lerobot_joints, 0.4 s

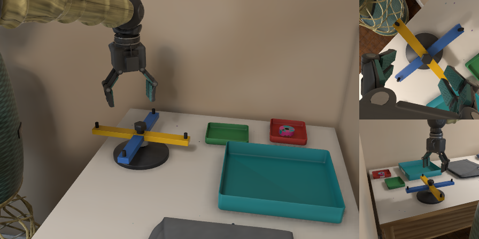R joints 155 42 48 126 132 74 143, 521 -150 181, 1 1 -100, 99 13 1, 97. Torso joints 428. Base. Camera 442 -1164 614, 18 88 -44, 98 -20 1
{"j1.pos": 155.2, "j2.pos": 41.6, "j3.pos": 47.8, "j4.pos": 125.7, "j5.pos": 132.1, "j6.pos": 74.1, "j7.pos": 142.6, "grip.pos": 86, "t1.pos": 427.7, "forward.pos": 0.0, "left.pos": 0.0, "turn_left.pos": 0.0}

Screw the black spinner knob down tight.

{"j1.pos": 154.7, "j2.pos": 43.6, "j3.pos": 51.2, "j4.pos": 125.8, "j5.pos": 132.9, "j6.pos": 78.0, "j7.pos": 133.3, "grip.pos": 100, "t1.pos": 427.9, "forward.pos": 0.0, "left.pos": 0.0, "turn_left.pos": 0.0}
